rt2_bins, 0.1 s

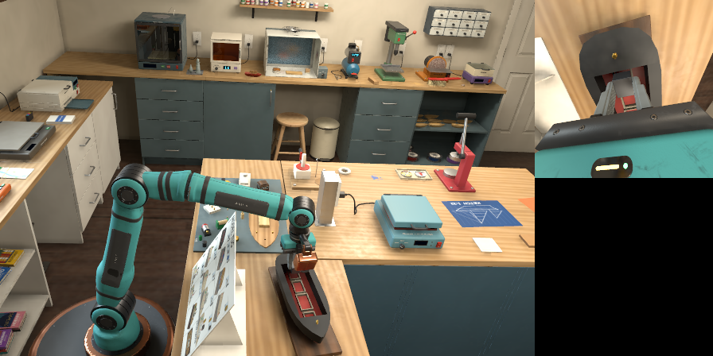R 740 -80 98, 0 1 -100, 98 18 0, 30. Base. Camera 537 -1240 1127, 6 86 -51, 100 -4 6

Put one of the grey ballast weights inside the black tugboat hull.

0 128 128 126 128 128 128 205 128 128 128
